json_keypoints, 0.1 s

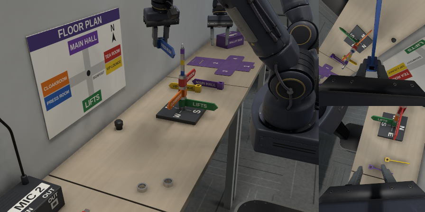R 411 -342 979, -13 36 -92, 94 33 0, 52. L 505 74 1083, 18 -19 -97, 74 68 0, 25. Base. Camera 17 1063 1381, 41 -80 -44, -90 -44 -4
{"right": {"points": [425.7, -385.3, 1090.3, 376.5, -354.1, 979.3, 444.6, -330.1, 979.3]}, "left": {"points": [483.5, 96.8, 1198.6, 521.6, 89.7, 1082.8, 488.1, 59.0, 1082.6]}, "base": [0.0, 0.0, 0.000]}

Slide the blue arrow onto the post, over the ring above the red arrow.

{"right": {"points": [425.8, -385.5, 1090.1, 376.6, -354.2, 979.2, 444.7, -330.3, 979.2]}, "left": {"points": [478.9, 56.6, 1198.7, 502.3, 32.8, 1083.0, 484.5, 23.8, 1082.9]}, "base": [0.0, -0.1, 0.000]}
